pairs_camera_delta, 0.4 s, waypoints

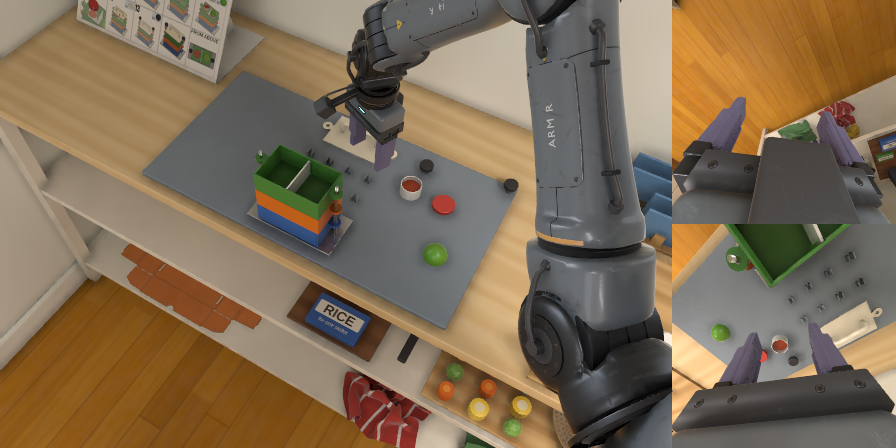R 58 -128 1039, -3 57 82, -56 -69 46, 60. L -40 568 776, -2 57 82, -32 -78 53, 94. Base. Camera 1794, 2 -57 -82

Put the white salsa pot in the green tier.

R: position x=+81 y=-1 z=+42 rotation rx=-0.1 ry=+10.0 rz=+14.2 | L: position x=+0 y=+1 z=+0 rotation rx=-0.1 ry=-0.1 rz=+0.0 | base forward=+0 left=+0 turn_left=+0.0
